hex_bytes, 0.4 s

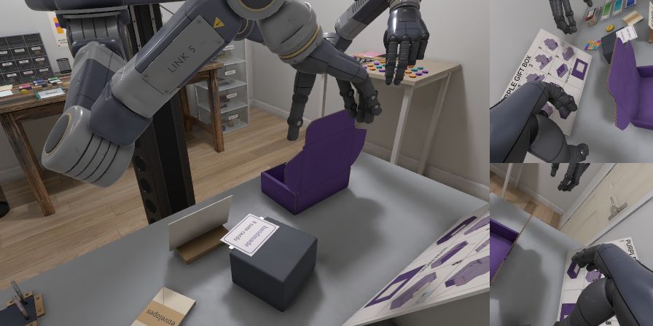R 116 192 450, 6 100 4, 90 -7 43, 96, tips 15 -13 123, 21 106 124, 4 106 125, -12 107 121, -28 104 102. L 317 192 701, -1 100 -6, 24 6 97, 50, tips 15 -14 125, 23 -79 126, 6 -79 125, -10 -40 66, -22 -39 60. Base. Camera 473, -2 50 87, 100 5 0

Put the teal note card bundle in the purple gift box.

5E060497183C7EF86716C7FF87481A8027938078017BD8008007B480080C7DF81C7FE8028018008008007BE800800800800800800800800800800800800800800800800800800
